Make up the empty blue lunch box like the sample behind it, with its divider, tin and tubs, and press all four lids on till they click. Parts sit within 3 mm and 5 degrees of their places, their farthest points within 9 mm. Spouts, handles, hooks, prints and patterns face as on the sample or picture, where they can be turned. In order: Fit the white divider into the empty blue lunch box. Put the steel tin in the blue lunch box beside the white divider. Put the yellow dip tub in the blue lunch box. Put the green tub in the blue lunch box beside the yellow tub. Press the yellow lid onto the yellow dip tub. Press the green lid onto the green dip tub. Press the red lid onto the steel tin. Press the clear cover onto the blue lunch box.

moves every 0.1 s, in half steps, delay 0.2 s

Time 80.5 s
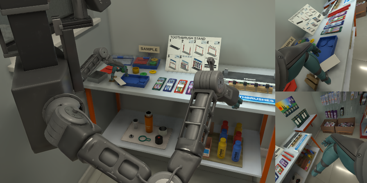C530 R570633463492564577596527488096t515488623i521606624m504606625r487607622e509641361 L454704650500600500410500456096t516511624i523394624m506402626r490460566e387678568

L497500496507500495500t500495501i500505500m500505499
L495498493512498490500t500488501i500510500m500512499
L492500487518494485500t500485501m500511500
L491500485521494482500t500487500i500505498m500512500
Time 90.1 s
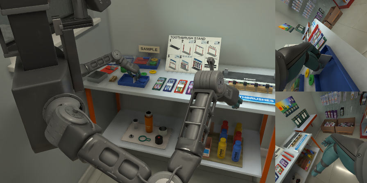C530 R571633464492564577596527488096t515488623i521606624m504606625r487607622e509641361 L482709652518593531406507533000t513462624i524448626m506448625r490457556e391663582

L497498496500500500500
L500498500
hold
hold
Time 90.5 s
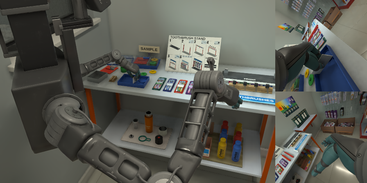C530 R570633463492564577596527488096t515488623i521606624m504606625r487607622e509641361 L481708651517593531406506533000t514462624i524448626m506448625r490457556e390663582

L500498500504500499500
L500496498508500497500
L500494498512500496500
L498494498513500496500
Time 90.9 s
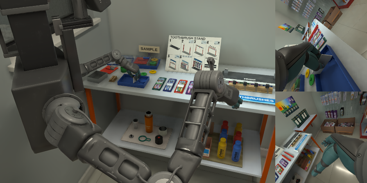C530 R570633464492564577596527488096t515488623i521606624m504606625r487607622e509641361 L482708651518593533406506533000t514462624i524448626m506448625r490457556e390663582

L500494498512500496500t504492497
L500496498510502496500
hold
L500498500504500499500
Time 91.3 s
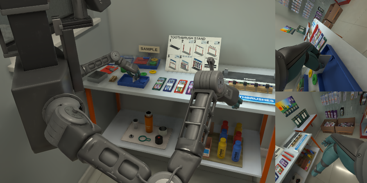C530 R570633463492564577596527488096t515488623i521606624m504606625r487607622e509641361 L482707651520589540406506534000t515462624i524448626m506447625r490457556e387665581

hold
L500500500
hold
L500504500498500500500
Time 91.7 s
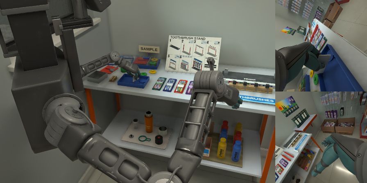C530 R570633463492564577596527488096t515488623i521606624m504606625r487607622e509641361 L482707651521588542406506534000t515462624i524448626m506447625r490457556e386665580

L502508500496500501500
L502512500494500501500
L502512498
L500512500496500503500
